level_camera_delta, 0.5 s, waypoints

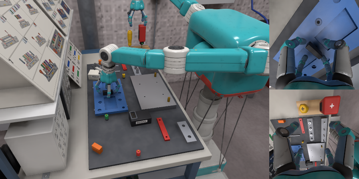R 17 366 1170, 0 100 0, 80 0 -61, 100, tips 0 -57 123, 57 0 123, 0 57 123, -57 0 123. L -131 584 769, -12 99 4, -20 -6 98, 57, tips 0 35 123, 35 0 123, 0 -35 123, -35 0 123. Base. Camera 636, 0 60 80, 100 -1 0

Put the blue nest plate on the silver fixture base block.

R500500500500500500501t500500500i500500501m500500501r500500501 L500500500500500500471t500484500i486500500m500516500r508500500 B500500500
